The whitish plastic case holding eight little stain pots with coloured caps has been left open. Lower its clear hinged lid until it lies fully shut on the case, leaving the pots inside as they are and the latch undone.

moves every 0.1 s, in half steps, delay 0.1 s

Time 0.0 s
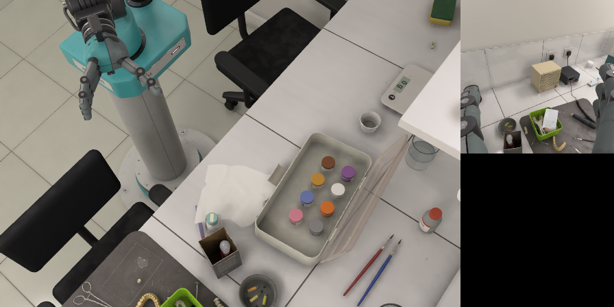C560 R438673381534515407408488464106t500436622i519562623m500562623r481562623

hold
R513506503499496504500
R532518506497492511500
R554530511496486517500
R574540517495480522500
R587544518492476527500
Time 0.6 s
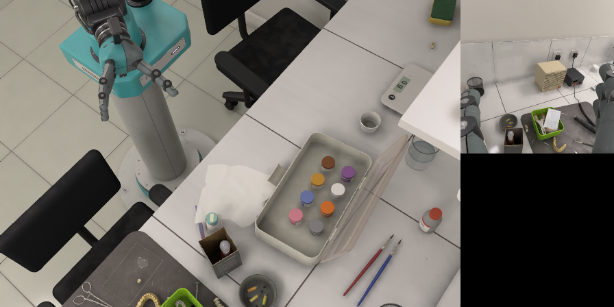C560 R449679384541517411414476456106t500436622i519562623m500562623r481562623

R589546517492476527500
R587546518492476527500
R587544518493476529500
R587544518493476529500
R587546520494476526500
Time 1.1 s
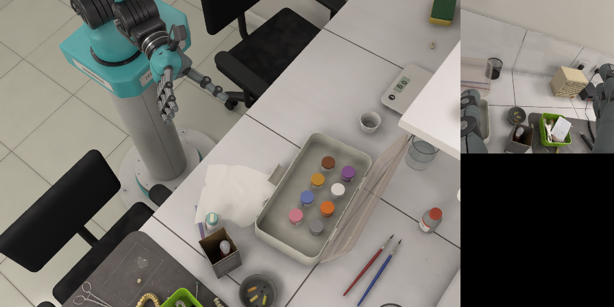C560 R474692389555524420435451441106t500436622i519562623m500562623r481562623

R587546518494476526500
R589546517492476527500
R589546517492476527500
R587544520495476528500
R587544520495476528500
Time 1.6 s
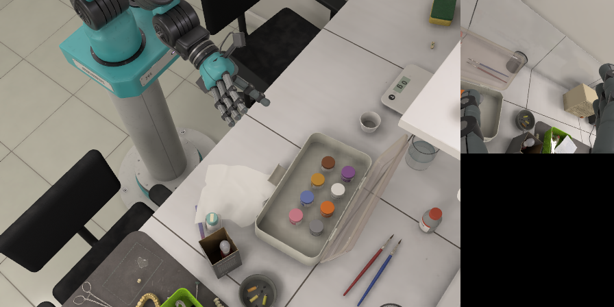C560 R498704394564534431464434434106t500436622i519562623m500562623r481562623

R589546517492476527500
R589546517492476527500
R589544517492476527500
R587544518492478527500
R589546517492478527500
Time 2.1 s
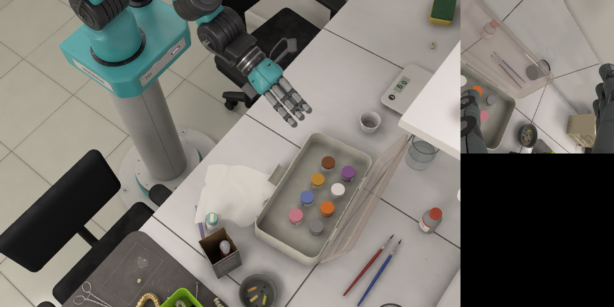C560 R523717399567547443498424435106t500436622i519562623m500562623r481562623

R589544517494476526500
R589544517495476528500
R582542517494478526500
R576538516493480522500
R565532513495482520500
